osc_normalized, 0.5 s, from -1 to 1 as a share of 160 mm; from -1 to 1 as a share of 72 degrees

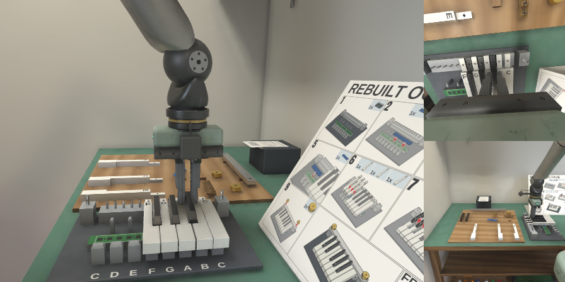R 145 -420 59, 0 -2 -100, -2 -100 2, 11. Base. Camera -345 -347 262, 95 -22 -21, -21 -98 4

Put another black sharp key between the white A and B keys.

[0.000, 0.000, 0.000, 0.000, 0.000, 0.000, 0.54, 0.000, 0.000, 0.000]
